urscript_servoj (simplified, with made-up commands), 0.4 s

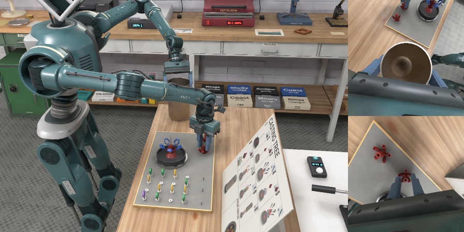R joints 91 14 -120 56 109 -66 -19, 584 -131 49, 0 0 -100, 84 -54 0, 27. L joints 113 52 -131 111 -61 34 -38, 455 147 148, 14 -54 -83, -96 -26 0, 99. Torso joints 484. Base. Camera 631 -1253 866, -12 85 -52, 99 13 -2
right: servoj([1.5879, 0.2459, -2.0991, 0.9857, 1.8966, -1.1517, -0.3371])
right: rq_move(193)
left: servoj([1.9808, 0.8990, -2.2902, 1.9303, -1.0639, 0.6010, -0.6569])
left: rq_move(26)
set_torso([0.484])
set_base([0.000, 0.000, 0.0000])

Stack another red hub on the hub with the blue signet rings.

right: servoj([1.5932, 0.2498, -2.1029, 0.9997, 1.8893, -1.1479, -0.3266])
right: rq_move(235)
left: servoj([1.9872, 0.9038, -2.2895, 1.9350, -1.0632, 0.6046, -0.6555])
left: rq_move(56)
set_base([0.000, 0.000, -0.0003])
